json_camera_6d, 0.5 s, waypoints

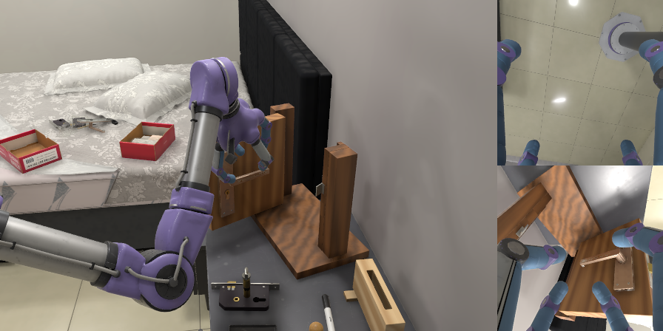R 5 -20 1135, 28 57 77, -67 -46 58, 59, tips 0 -40 178, 70 0 178, 0 39 178, -38 0 178. L -890 -226 1095, 2 87 49, 90 19 -39, 195, tips 0 110 179, 110 0 179, 0 -110 179, -110 0 179. Camera 872, -2 -87 -49
{"right": {"position": [0.005, -0.020, 1.135], "rotation": [-0.686, 0.683, -0.251, -0.671, -0.460, 0.582], "gripper": 0.059, "thumb": [0.000, -0.040, 0.178], "index": [0.070, 0.000, 0.178], "middle": [0.000, 0.039, 0.178], "ring": [-0.038, 0.000, 0.178]}, "left": {"position": [-0.890, -0.226, 1.095], "rotation": [0.434, -0.446, 0.782, 0.900, 0.194, -0.389], "gripper": 0.195, "thumb": [0.000, 0.110, 0.179], "index": [0.110, 0.000, 0.179], "middle": [0.000, -0.110, 0.179], "ring": [-0.110, 0.000, 0.179]}}

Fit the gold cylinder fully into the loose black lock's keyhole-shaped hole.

{"right": {"position": [0.006, 0.085, 1.107], "rotation": [-0.900, 0.426, -0.096, -0.358, -0.594, 0.720], "gripper": 0.057, "thumb": [0.000, -0.038, 0.179], "index": [0.050, 0.000, 0.179], "middle": [0.000, 0.038, 0.179], "ring": [-0.039, 0.000, 0.179]}, "left": {"position": [-0.890, -0.226, 1.095], "rotation": [0.435, -0.446, 0.783, 0.900, 0.197, -0.388], "gripper": 0.195, "thumb": [0.000, 0.110, 0.179], "index": [0.110, 0.000, 0.179], "middle": [0.000, -0.110, 0.179], "ring": [-0.110, 0.000, 0.179]}}
